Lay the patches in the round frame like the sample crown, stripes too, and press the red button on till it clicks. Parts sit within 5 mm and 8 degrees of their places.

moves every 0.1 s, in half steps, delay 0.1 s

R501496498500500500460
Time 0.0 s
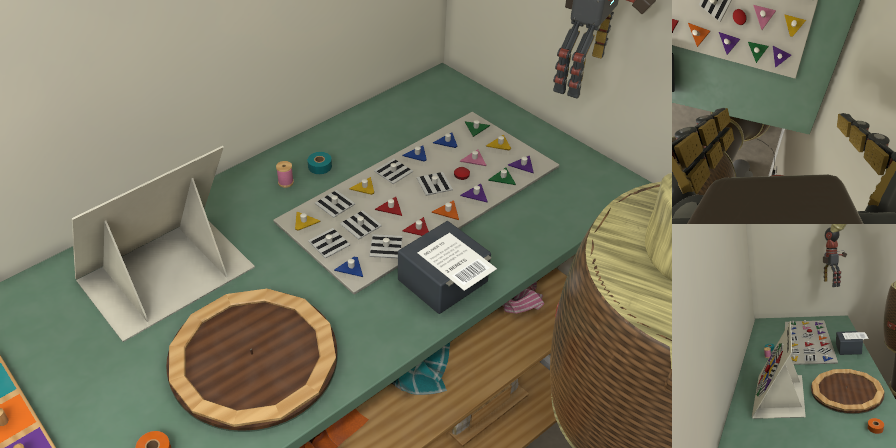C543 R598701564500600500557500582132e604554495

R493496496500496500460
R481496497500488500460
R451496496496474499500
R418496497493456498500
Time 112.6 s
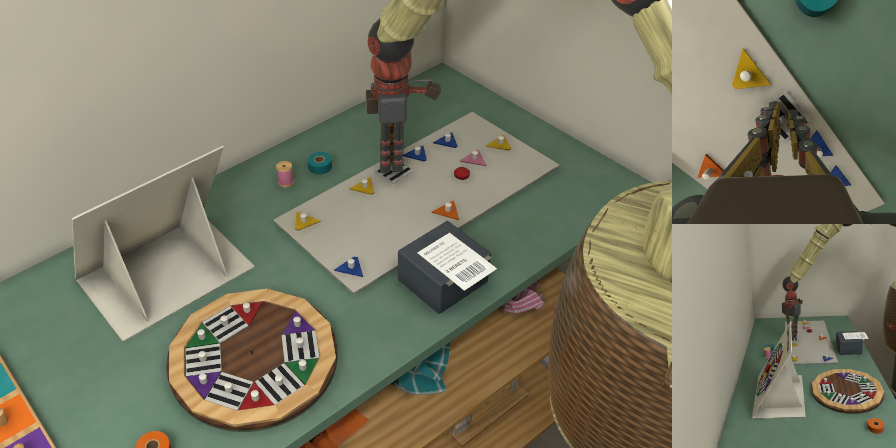C543 R512753573500600500495500600011e552604517

R499496498502500499504
hold
hold
hold
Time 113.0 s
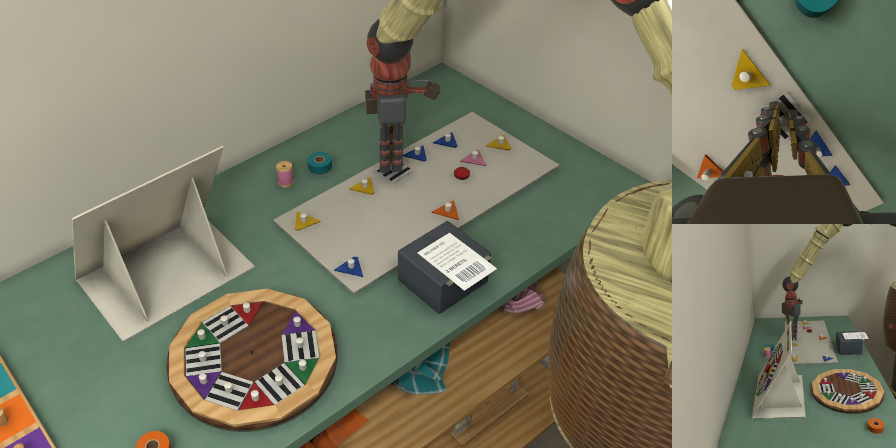C543 R511753573500600500495500600011e552604517

R501484498
R501472496
R495458487500498500500
R486454471498496501500
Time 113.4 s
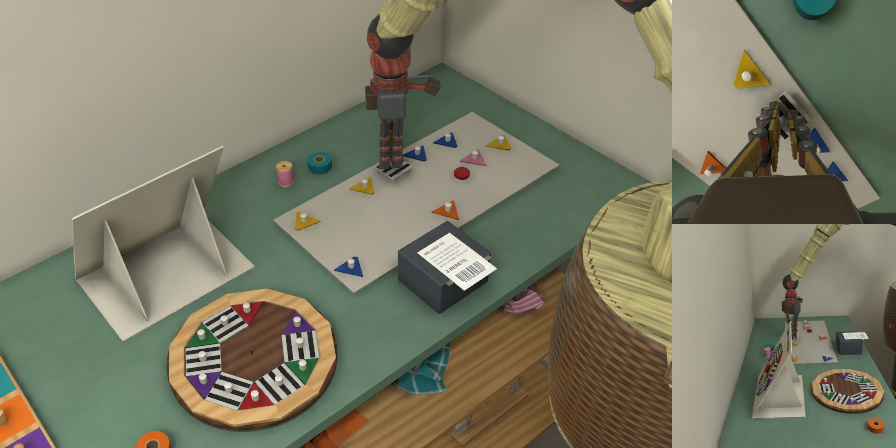C543 R511747572500600501494499600011e553600516

R469456446500492500500
R456464419499490498500
R444478397499486498500
R435490387500484500500
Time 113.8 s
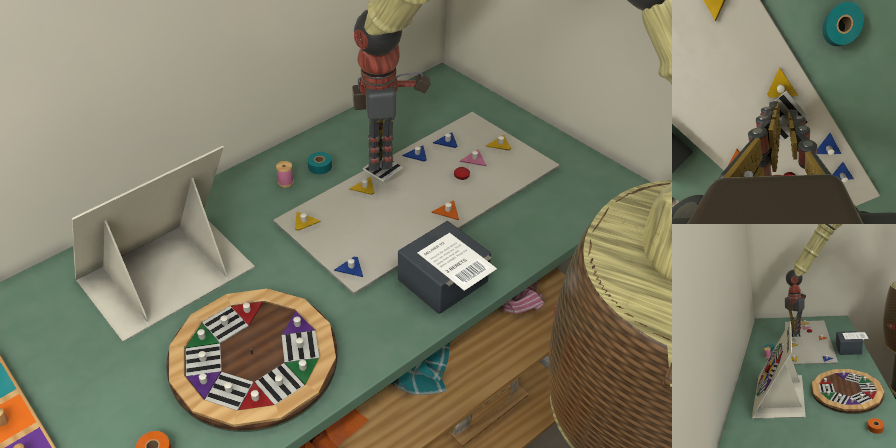C543 R501742554501600501485499599011e548592506

R435498380498484501500
R435496380498484501500
R436496382498484501500
R434498383498484501500
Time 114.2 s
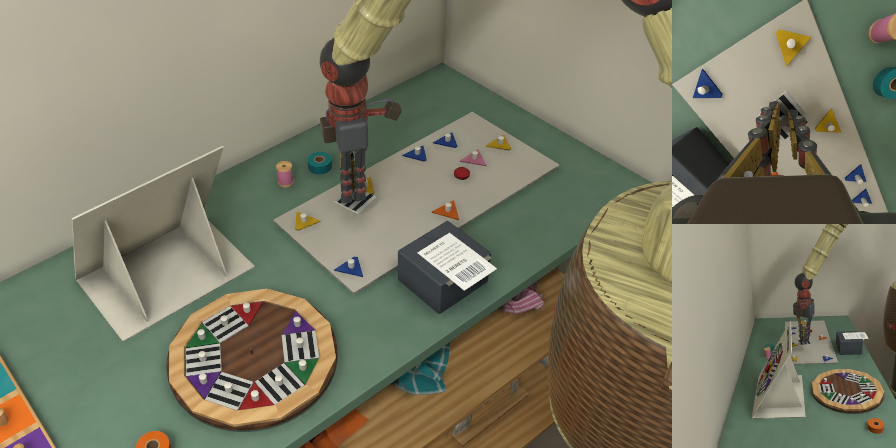C543 R487742530501600501474499597011e539589493

R434498383499484502500
R436496382499484502500
R437496384498484501500
R435498385498484501500
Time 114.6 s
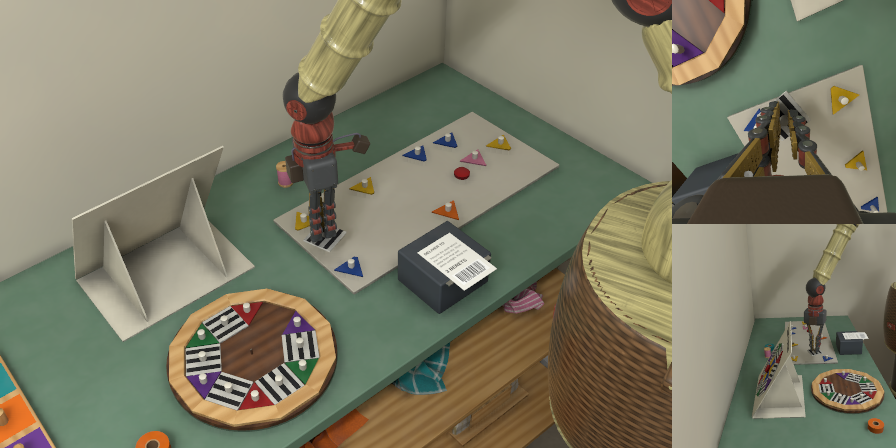C543 R474742508501600501464499593011e530588478

R435504385498484501500
R437510386499484502500
R441516395497486503500
R449516408497488503500
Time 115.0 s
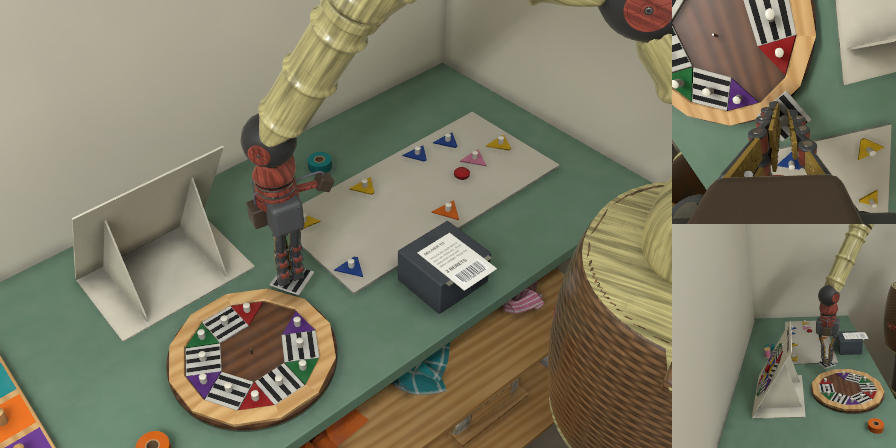C543 R459745482501600501453500588011e522592465

R465512437498492501500
R480506464498494501500
R495502487
hold
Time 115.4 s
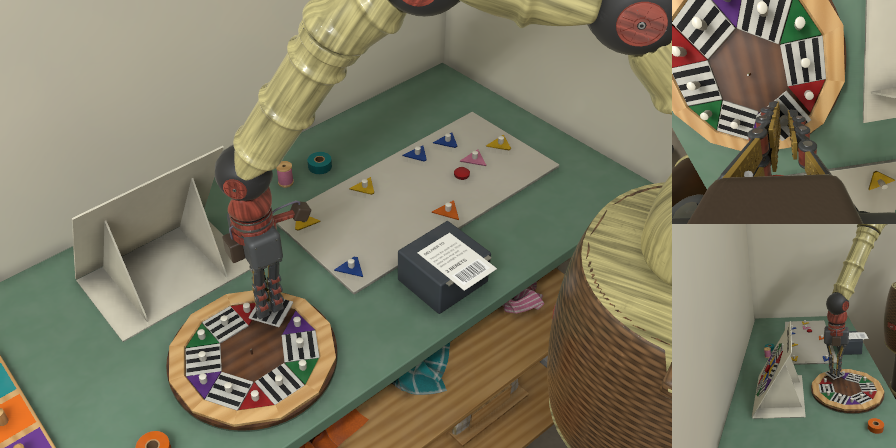C543 R455747474501600500450500586011e519595459

R502496501
hold
hold
hold
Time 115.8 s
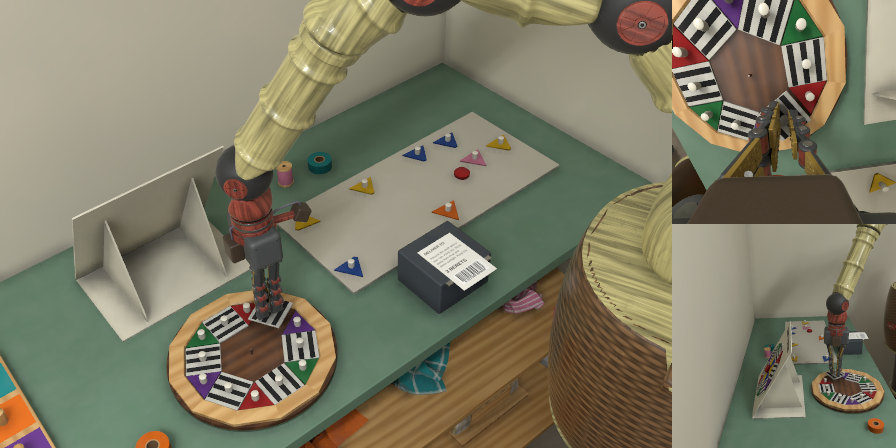C543 R455747475500600500450500586011e519595459

R502496501
R505496503
Re488500503
hold
